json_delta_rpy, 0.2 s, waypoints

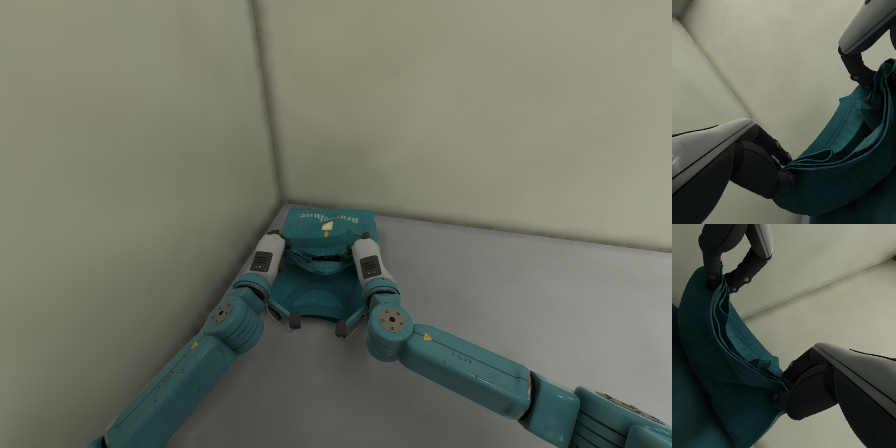R 617 -71 124, 80 -16 -57, 59 27 76, 1, tips 19 40 123, 21 58 126, 6 55 125. L 623 115 126, 79 -10 -61, -60 8 -79, 2, tips 13 -36 124, 21 -52 126, 1 -53 126. Base. Head 0 38. Camera 161 0 559, 79 0 -62, 0 -100 0

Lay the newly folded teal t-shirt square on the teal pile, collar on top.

{"right": {"position": {"x": -6.0, "y": 0.0, "z": -4.0}, "rotation": {"roll": 0.0, "pitch": -0.1, "yaw": 0.0}, "grip": 0.00, "thumb": {"thumb_x": 0.3, "thumb_y": 30.3, "thumb_z": -16.0}, "index": {"index_x": -1.6, "index_y": -25.8, "index_z": -12.5}, "middle": {"middle_x": -0.5, "middle_y": -11.8, "middle_z": -6.4}}, "left": {"position": {"x": -6.0, "y": 0.0, "z": -4.0}, "rotation": {"roll": 0.0, "pitch": -0.4, "yaw": 0.1}, "grip": 0.00, "thumb": {"thumb_x": 6.5, "thumb_y": -37.2, "thumb_z": -18.7}, "index": {"index_x": -2.3, "index_y": 24.2, "index_z": -12.4}, "middle": {"middle_x": 4.0, "middle_y": 13.0, "middle_z": -7.0}}, "base": {"forward": -0.1, "left": 0.0, "turn_left": 0.0}, "head": {"pan": 0.1, "tilt": 0.3}}
